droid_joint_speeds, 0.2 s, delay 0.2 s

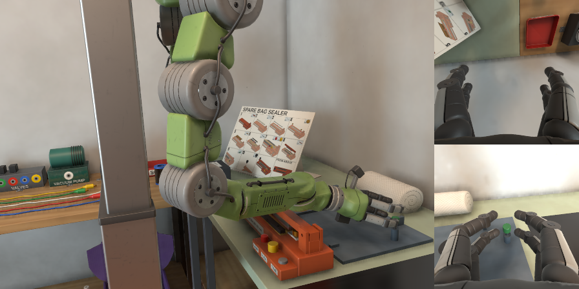R joints -23 -24 5 99 100 34 -20, 508 -141 90, 94 -11 -31, -11 -99 0, 28, tips 19 -22 146, 18 21 146, -18 22 145, -18 -21 146. L joints 80 23 61 38 129 135 43, 184 770 329, 5 25 -97, -99 12 -2, 126, tips 18 74 147, 18 -74 147, -18 -74 147, -18 74 147. Torso joints 816. Base. Camera -116 -852 472, 25 94 -22, 96 -27 -6

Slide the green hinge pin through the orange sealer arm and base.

[0.05, 0.07, 0.01, -0.07, 0.04, -0.05, -0.02, 0.79, 0.000, -0.059, 0.024, 0.000, 0.083, 0.030, 0.000, 0.082, 0.030, 0.000, -0.083, 0.030, 0.00, 0.00, 0.00, 0.00, 0.00, 0.00, 0.00, 0.00, 0.000, 0.000, 0.000, 0.000, 0.000, 0.000, 0.000, 0.000, 0.000, 0.000, 0.000, 0.000, 0.000, 0.000, 0.000, 0.00]
